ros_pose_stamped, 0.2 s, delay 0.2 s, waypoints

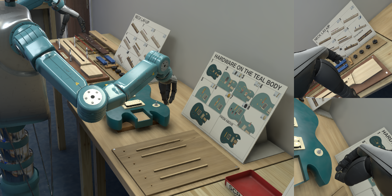R 513 -388 979, 4 2 -100, 90 43 4, 2, tips 16 36 124, 24 53 125, 6 54 125. L 420 318 1098, 0 0 -100, -100 0 0, 96, tips 15 12 123, 21 -106 124, 4 -106 125. Base. Camera -294 -1509 1612, 49 77 -41, 85 -53 1
right_pose: {position: {x: 0.5133, y: -0.3883, z: 0.9787}, orientation: {x: 0.534, y: 0.846, z: 0.018, w: 0.011}}
right_gripper: {position: 0.0021}
right_thumb: {thumb_x: 0.0157, thumb_y: 0.0362, thumb_z: 0.1240}
right_index: {index_x: 0.0235, index_y: 0.0525, index_z: 0.1253}
right_middle: {middle_x: 0.0061, middle_y: 0.0541, middle_z: 0.1246}
left_pose: {position: {x: 0.4204, y: 0.3181, z: 1.0976}, orientation: {x: -0.707, y: 0.707, z: -0.001, w: 0.001}}
left_gripper: {position: 0.0960}
left_thumb: {thumb_x: 0.0152, thumb_y: 0.0120, thumb_z: 0.1231}
left_index: {index_x: 0.0212, index_y: -0.1057, index_z: 0.1242}
left_middle: {middle_x: 0.0041, middle_y: -0.1062, middle_z: 0.1253}
base: {forward: 0.0000, left: 0.0000, turn_left: 0.000}

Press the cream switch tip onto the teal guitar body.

right_pose: {position: {x: 0.5219, y: -0.3023, z: 0.9731}, orientation: {x: 0.531, y: 0.847, z: 0.020, w: 0.011}}
right_gripper: {position: 0.0000}
right_thumb: {thumb_x: 0.0161, thumb_y: 0.0446, thumb_z: 0.1215}
right_index: {index_x: 0.0230, index_y: 0.0485, index_z: 0.1240}
right_middle: {middle_x: 0.0058, middle_y: 0.0496, middle_z: 0.1222}
left_pose: {position: {x: 0.4200, y: 0.3185, z: 1.0974}, orientation: {x: -0.707, y: 0.707, z: 0.000, w: 0.000}}
base: {forward: -0.0001, left: -0.0004, turn_left: 0.000}
